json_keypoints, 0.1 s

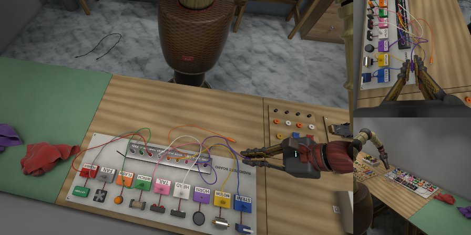R 673 278 134, -5 -54 -84, -100 9 0, 11. Base. Camera 817 70 680, -41 -9 -91, -18 98 -1
{"arm": {"points": [679.2, 342.5, 235.0, 688.4, 276.2, 134.2, 657.9, 278.9, 134.3]}, "base": [0.0, 0.0, 0.000]}

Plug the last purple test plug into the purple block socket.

{"arm": {"points": [700.1, 316.3, 225.8, 716.8, 232.7, 140.7, 696.8, 231.2, 140.7]}}
